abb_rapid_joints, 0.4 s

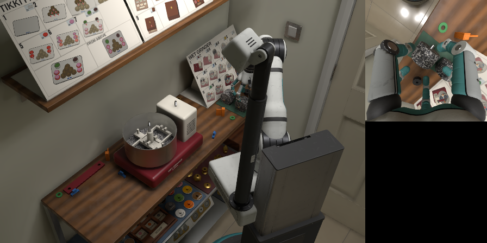R joints 22 40 89 5 57 -37, 602 -194 943, -6 11 -99, 98 21 -3, 83, tips 0 -50 147, 47 -16 147, 29 40 147, -29 40 147, -47 -15 147. Torso joints 701. Base. Camera -821 722 2286, 68 -28 -68, -37 -93 0
MoveAbsJ [21.7,39.8,88.6,5.3,57.0,-36.7], vmax, fine, tool0;
g_MoveTo 83.4;
Set_thumb [0.0,-49.8,146.7];
Set_index [47.1,-15.5,146.9];
Set_middle [29.3,40.4,146.7];
Set_ring [-29.0,40.1,146.7];
Set_little [-47.0,-15.5,146.8];
Set_torso [701.5];
Set_base [0.0,0.0,0.0];

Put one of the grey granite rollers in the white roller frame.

MoveAbsJ [21.6,42.3,88.9,5.5,54.1,-36.5], vmax, fine, tool0;
g_MoveTo 83.7;
Set_thumb [0.0,-50.0,146.8];
Set_index [47.0,-14.8,146.8];
Set_middle [29.9,40.0,146.7];
Set_ring [-29.0,39.5,146.7];
Set_little [-48.0,-15.6,146.8];
Set_base [0.0,-0.2,0.0];
